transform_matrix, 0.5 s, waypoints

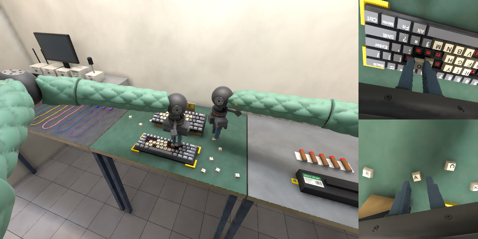R 757 -68 48, 0 0 -100, -95 -30 0, 28. L 665 112 49, 0 0 -100, 17 99 0, 16. Camera 151 15 576, 79 13 -60, 16 -99 0
right matrix: 0.303 -0.953 0.001 0.757 -0.953 -0.303 -0.003 -0.068 0.003 0.000 -1.000 0.048; gripper: 0.028
left matrix: -0.986 0.168 0.002 0.665 0.168 0.986 0.001 0.112 -0.002 0.001 -1.000 0.049; gripper: 0.016

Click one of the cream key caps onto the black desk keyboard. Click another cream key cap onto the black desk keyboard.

right matrix: 0.304 -0.953 0.001 0.757 -0.953 -0.304 -0.003 -0.068 0.003 0.000 -1.000 0.048
left matrix: -0.986 0.169 0.002 0.666 0.169 0.986 0.000 0.112 -0.002 0.000 -1.000 0.045; gripper: 0.000
